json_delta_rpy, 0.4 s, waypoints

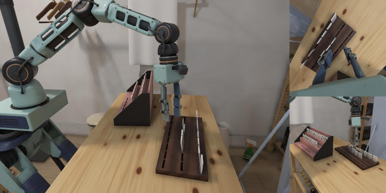R 645 -40 164, 9 -12 -99, -66 -75 3, 46. Base. Camera 647 -646 482, -15 91 -38, 99 15 -3

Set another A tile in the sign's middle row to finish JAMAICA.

{"arm": {"position": {"x": 59.9, "y": -72.8, "z": -36.1}, "rotation": {"roll": 1.9, "pitch": -7.0, "yaw": -35.5}}}
